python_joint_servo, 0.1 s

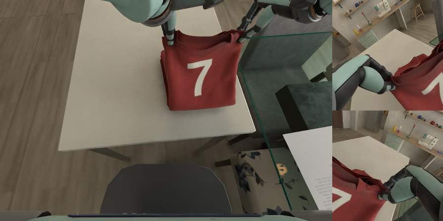R joints 71 86 -41 127 101 -69 84, 488 -182 215, -5 38 -92, 99 13 0, 0, tips 14 28 106, 18 41 105, 3 40 106. L joints 121 48 -81 121 101 -97 145, 465 -13 229, 3 -23 -97, -99 -14 1, 1, tips 9 -28 105, 18 -40 105, 3 -43 106. Torso joints 168. Base. Head 0 54. Camera 177 -1 478, 39 0 -92, 0 -100 0
right.servo_j([1.234, 1.501, -0.719, 2.223, 1.756, -1.212, 1.463])
right.gripper.move(0.000)
right.move_thumb(0.014, 0.028, 0.106)
right.move_index(0.018, 0.041, 0.105)
right.move_middle(0.003, 0.040, 0.106)
left.servo_j([2.107, 0.834, -1.418, 2.108, 1.765, -1.691, 2.535])
left.gripper.move(0.001)
left.move_thumb(0.009, -0.028, 0.105)
left.move_index(0.018, -0.040, 0.105)
left.move_middle(0.003, -0.043, 0.106)
torso.move(0.168)
base.move(0.000, 0.000, 0.000)
head.move(-0.002, 0.941)

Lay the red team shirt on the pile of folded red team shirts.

right.servo_j([1.258, 1.471, -0.740, 2.186, 1.789, -1.251, 1.457])
right.move_thumb(0.020, 0.073, 0.077)
right.move_index(0.014, 0.013, 0.087)
right.move_middle(0.006, 0.024, 0.096)
left.servo_j([2.083, 0.840, -1.408, 2.082, 1.774, -1.670, 2.492])
left.gripper.move(0.000)
left.move_thumb(0.019, -0.073, 0.077)
left.move_index(0.014, -0.013, 0.087)
left.move_middle(0.005, -0.026, 0.095)
